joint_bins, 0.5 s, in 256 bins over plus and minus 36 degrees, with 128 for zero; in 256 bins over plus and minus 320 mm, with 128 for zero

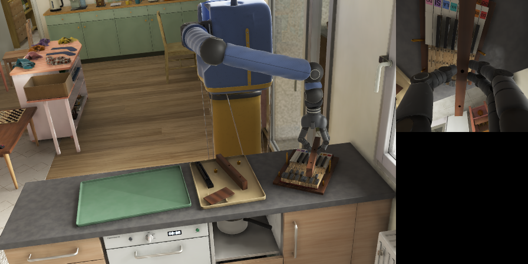R joints 98 -5 -106 84 -71 8 111, 720 272 151, 3 5 -100, 37 93 6, 19, tips 0 -21 176, 15 21 178, -15 21 178. Torso joints 852. Base. Camera 2379 -223 1131, -89 -1 -45, 3 100 -8

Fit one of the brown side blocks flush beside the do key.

130 103 121 100 134 139 149 8 128 128 128 128 128 128 128 128 128 128 128 128 128
